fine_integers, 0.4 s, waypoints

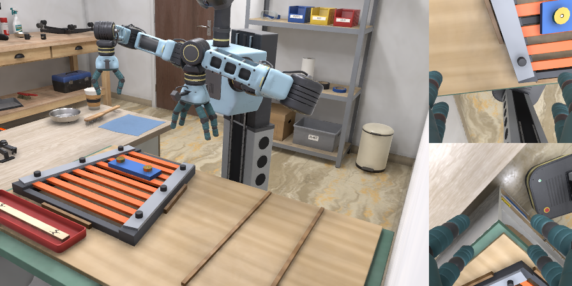R 400 -240 198, 0 0 -100, -94 34 0, 60, tips 19 -38 131, 19 38 131, -19 37 131, -19 -38 131. L 343 281 199, 0 0 -100, 29 -96 0, 112, tips 18 66 131, 19 -66 131, -19 -66 131, -19 66 131. Base. Camera 914 1172 587, -54 -75 -38, -82 57 4
40027,-24020,19765,-18036,25695,1,5986,1877,-3824,13148,1857,3782,13093,-1857,3744,13138,-1857,-3768,13125,34286,28141,19893,31077,4597,-8,11170,1828,6561,13145,1857,-6625,13102,-1857,-6556,13103,-1857,6564,13126,0,0,0

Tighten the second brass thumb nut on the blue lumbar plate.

done
